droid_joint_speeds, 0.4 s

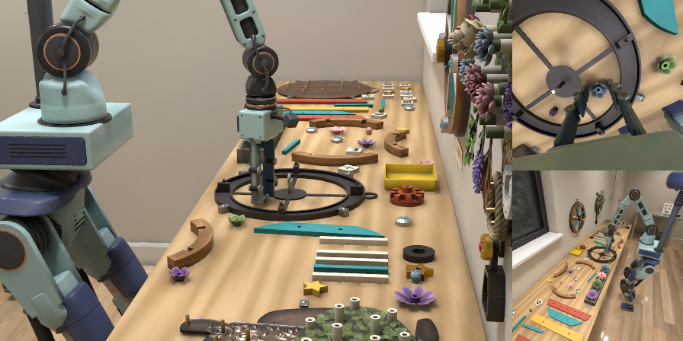R joints -8 35 5 125 -8 21 38, 405 82 829, 0 0 -100, -32 -95 0, 44. Torso joints 373. Base. Camera 650 -1540 1368, -15 95 -29, 99 15 -3

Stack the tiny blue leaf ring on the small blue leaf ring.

[0.00, 0.01, 0.00, 0.00, 0.00, 0.00, 0.00, 0.77, 0.000, 0.000, 0.000, 0.000]
